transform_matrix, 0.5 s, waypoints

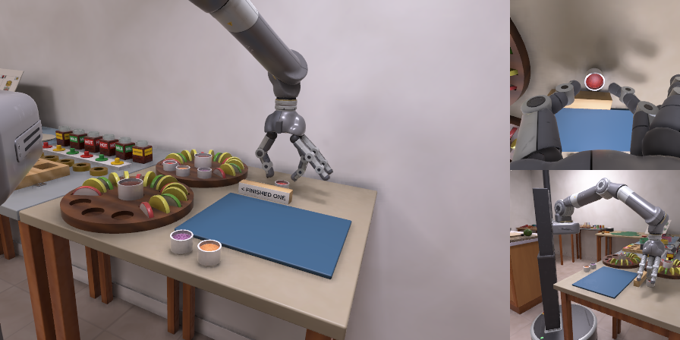R 444 -620 64, -3 -4 -100, -68 -73 5, 50, tips 0 -38 176, 30 124 157, 0 35 178, -30 125 157. Base. Camera -326 -196 333, 88 -38 -29, -38 -92 7
matrix: 0.729 -0.684 -0.034 0.444 -0.685 -0.728 -0.037 -0.620 0.001 0.050 -0.999 0.064; gripper: 0.050; thumb: 0.000 -0.038 0.176; index: 0.030 0.124 0.157; middle: 0.000 0.035 0.178; ring: -0.030 0.125 0.157
base: 0.000 0.000 0.000

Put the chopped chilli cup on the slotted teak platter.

matrix: 0.729 -0.684 -0.034 0.444 -0.685 -0.728 -0.037 -0.621 0.001 0.051 -0.999 0.042; thumb: 0.000 -0.037 0.176; index: 0.030 0.125 0.157; middle: 0.000 0.034 0.178
